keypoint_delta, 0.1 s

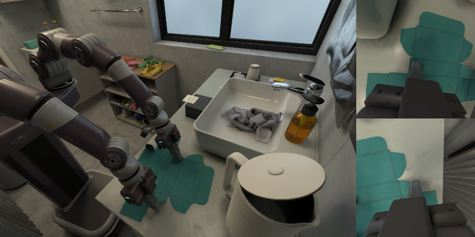R -113 534 224, 32 92 -20, -38 -7 -92, 0. L -43 539 409, 31 91 -26, -38 -13 -91, 0. Base. Camera 559, -5 64 76, 100 7 0

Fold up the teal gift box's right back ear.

R503488508504501509501501501 L500505500498500499498500499 B500500500
